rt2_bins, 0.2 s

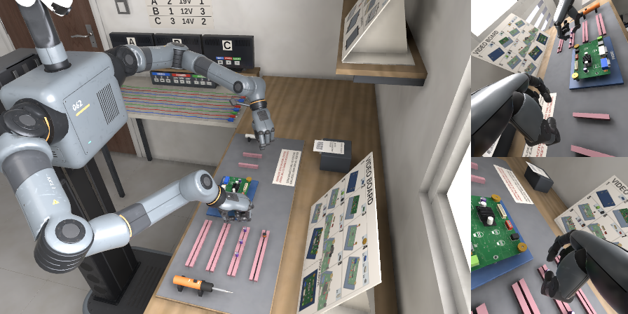R 531 -25 864, 1 1 -100, 87 49 1, 7, tips 17 30 107, 25 63 109, 6 43 74, -13 40 67. L 537 312 913, 0 -1 -100, -55 83 0, 16, tips 17 -23 108, 26 -69 109, 6 -44 75, -13 -40 66. Base. Camera 752 -691 1653, -24 75 -61, 96 26 -6

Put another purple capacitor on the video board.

0 136 92 128 128 129 146 236 128 128 128 128 128 128 128 128 128 128 128 128 128 128 128 128 128 128 212 128 128 128 128 128 128 128 128 128 128 128 128 128 128 128
